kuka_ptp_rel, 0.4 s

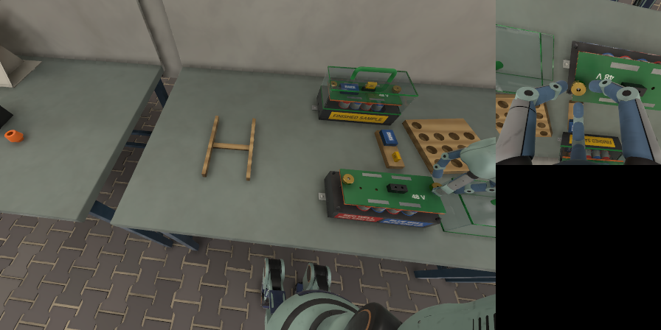R joints 38 2 113 8 57 -111, 303 -234 981, 0 0 -100, 35 94 0, 39, tips 0 -27 147, 24 14 146, -24 14 147. Torso joints 184. Base. Camera 45 218 1417, 50 6 -86, 12 -99 0

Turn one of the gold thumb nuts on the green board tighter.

PTP_REL {A1 -0.33, A2 1.29, A3 1.52, A4 0.21, A5 -2.83, A6 -0.11}
GRIP(38.8)
